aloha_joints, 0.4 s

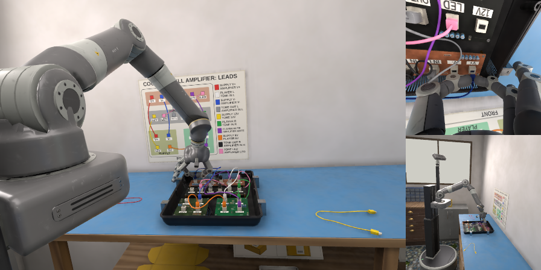R joints -24 60 -28 93 -93 -45 23, 696 121 51, 21 29 -93, -47 87 17, 4, tips 0 -16 159, 30 94 177, 0 12 161, -30 94 177. Torso joints 892. Base. Camera -128 -424 437, 85 50 -19, 49 -87 -8
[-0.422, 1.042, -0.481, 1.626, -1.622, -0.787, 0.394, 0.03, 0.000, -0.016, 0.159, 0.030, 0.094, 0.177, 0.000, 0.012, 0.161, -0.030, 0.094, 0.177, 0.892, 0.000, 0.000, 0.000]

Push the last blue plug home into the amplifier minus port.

[-0.471, 1.047, -0.521, 1.620, -1.681, -0.781, 0.535, 0.00, 0.000, -0.007, 0.154, 0.030, 0.094, 0.177, 0.000, -0.002, 0.153, -0.030, 0.094, 0.177, 0.892, 0.000, 0.000, 0.000]
